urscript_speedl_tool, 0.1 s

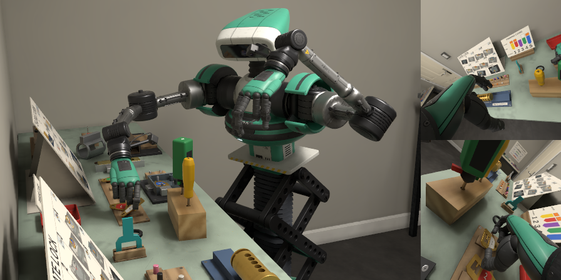R -221 547 1315, 1 100 -5, 34 -5 -94, 22, tips 17 21 106, 17 73 107, 6 44 66, -10 40 59, -21 40 53. L 93 285 1160, -5 100 -4, 70 7 71, 82, tips 15 2 124, 24 -95 125, 6 -95 125, -10 -40 66, -22 -39 60. Base. Camera 577, 0 26 97, 100 1 0

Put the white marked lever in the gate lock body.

speedl(in_tool([0.004, -0.001, -0.052, 0.00, 0.00, 0.00]), a=5) # right
rq_move(235) # right
set_thumb([0.000, 0.000, 0.000]) # right
set_index([0.000, 0.000, 0.000]) # right
set_middle([0.000, 0.000, 0.000]) # right
set_ring([0.000, 0.000, 0.000]) # right
set_little([0.000, 0.000, 0.000]) # right
speedl(in_tool([0.000, 0.000, 0.000, 0.00, 0.00, 0.00]), a=5) # left
rq_move(38) # left
set_thumb([0.000, 0.000, 0.000]) # left
set_index([0.000, 0.000, 0.000]) # left
set_middle([0.000, 0.000, 0.000]) # left
set_ring([0.000, 0.000, 0.000]) # left
set_little([0.000, 0.000, 0.000]) # left
set_base([0.000, 0.000, 0.00])
